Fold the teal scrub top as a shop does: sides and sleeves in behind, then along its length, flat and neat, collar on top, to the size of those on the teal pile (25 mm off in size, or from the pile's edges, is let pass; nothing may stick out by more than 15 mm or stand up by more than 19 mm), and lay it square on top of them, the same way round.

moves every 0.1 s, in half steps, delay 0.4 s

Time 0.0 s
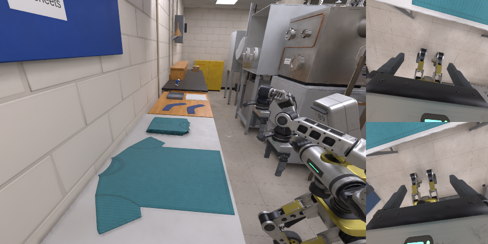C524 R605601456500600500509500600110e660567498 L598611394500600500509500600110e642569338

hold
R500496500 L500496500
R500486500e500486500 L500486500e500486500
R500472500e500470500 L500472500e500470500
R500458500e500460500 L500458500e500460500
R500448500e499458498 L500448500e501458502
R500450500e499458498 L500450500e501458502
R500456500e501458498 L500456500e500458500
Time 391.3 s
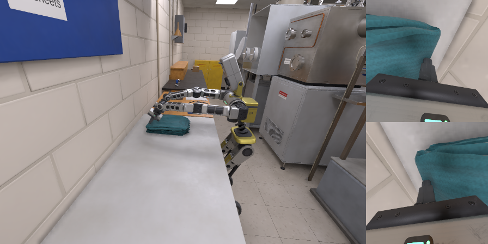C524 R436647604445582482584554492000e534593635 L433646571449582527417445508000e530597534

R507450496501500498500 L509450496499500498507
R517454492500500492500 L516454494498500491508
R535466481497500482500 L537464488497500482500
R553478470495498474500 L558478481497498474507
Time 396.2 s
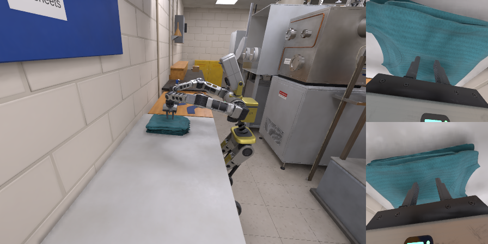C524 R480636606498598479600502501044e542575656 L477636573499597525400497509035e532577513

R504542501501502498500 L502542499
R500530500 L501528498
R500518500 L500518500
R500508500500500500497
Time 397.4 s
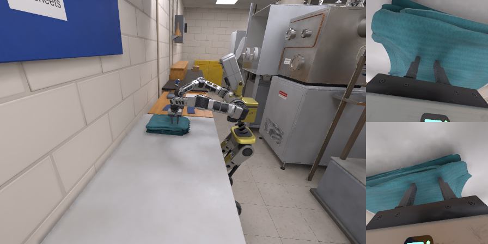C524 R492646608499598483600500491056e546573664 L487646572502597524400500509035e533578505

R536504506496500507500 L557510446490500507500
R526502505 L540526462493500504500
R514490502499498504500 L523538478496500501500
R504486501 L509546490
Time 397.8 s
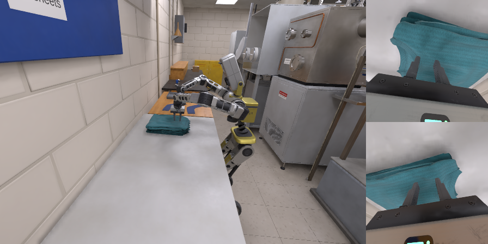C524 R496637609495598482600503491042e550568668 L494637566498598520400496509035e537570498

R500488500500500500500 L503548497
R500498500 L500536500
R500508500 L500520500
L500508500
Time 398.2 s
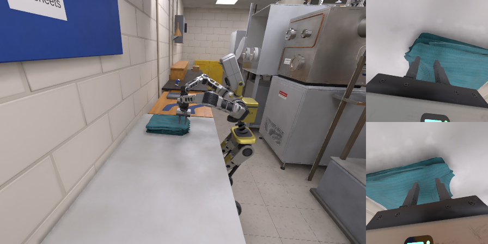C524 R502636610491598480599507491042e555567673 L503641558494599515401493509035e542568489

L500500500
R500500500 L500478500
R500498500 L500456500e511476499
R500490500 L500454500
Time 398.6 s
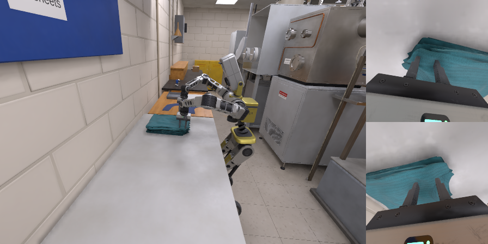C524 R502635610491598480599507491042e555567673 L503649557495599515401493509035e540571490

R500476500 L500462500
R500462500 L500456500
R500450500500500500497 L498444501
R497446503496500501500 L496440501504500501500
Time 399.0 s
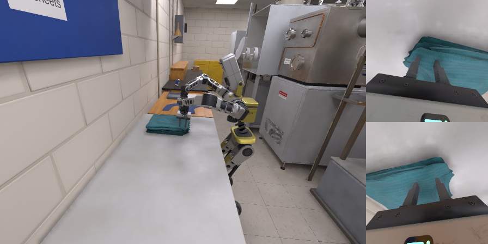C524 R502636610491598480599507491042e555567673 L503644557495599515401493509035e541569489

R494448505493500502495 L492440500508502502497
R491452508491498504500e516490511 L486444498510502503500
R490454507488498505500e517492513 L484448499510502503500
R489458509486498504500 L484452499512502501500
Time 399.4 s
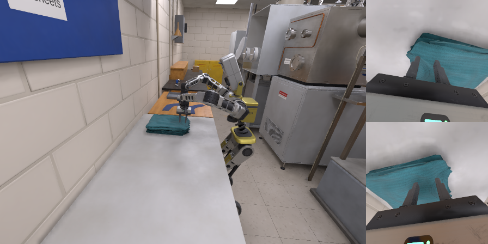C524 R502628610491598480599507491041e556565673 L503634557495599515401493509035e543565489

R489462509486498504495 L481454501514502502495
R487464509486498506500 L480456498514502502500
R488466511486498506497 L480460498514502502500
R488466511486498504500 L481462501516502503500e507498492
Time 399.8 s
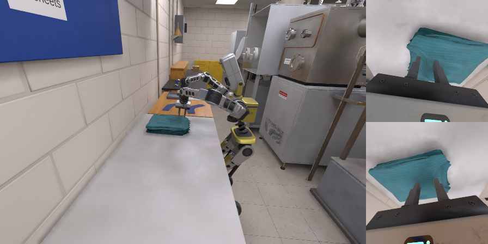C524 R500619612489596474599509491036e559563675 L501623557493598520401491509032e546563486

R488468511486498504497 L480464498513502504496
R489470509486498506500 L480464498513502504500
R489472509486498506500 L481466501514502502500
R489472509486498504500 L482468499514502502500
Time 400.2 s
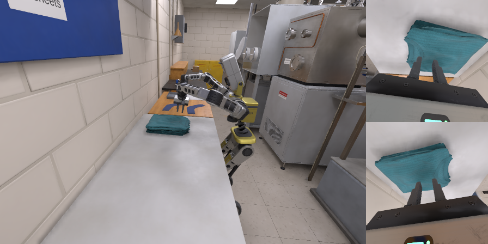C524 R498609614485592463599512492028e562564679 L497612557492595531401488510027e547564484

R489472509486498504495 L482468499514502502495
R489474509486498504500 L482470499514500502500
R489476509486498504500 L484472499512500503500
R489478509486498504500 L484472499512502503500
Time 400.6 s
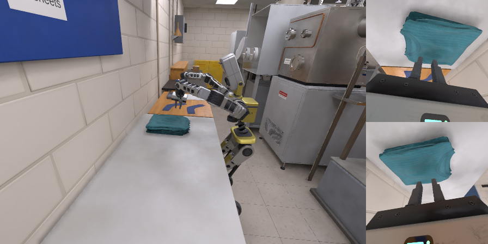C524 R495603616482587453598515492025e564566682 L493605557490591541402485510023e548564483

R491476510488498505495 L484472499512502501497
R491478510488498505500 L484474497512502501500
R491478508488498505500 L486476498512502503500
R492484506491498504500 L488480499510502503500
